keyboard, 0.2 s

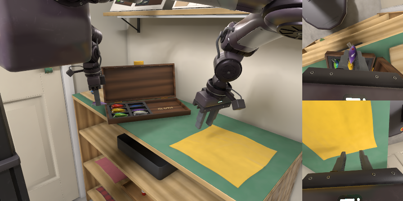R 176 312 606, -13 96 26, -89 0 -45, 34. L -227 333 841, 8 100 2, -25 0 97, 20. Base. Camera 1202, 0 36 93, 100 -1 0

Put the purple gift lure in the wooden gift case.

R> d1 L> d55 r2 w7 q1 x2
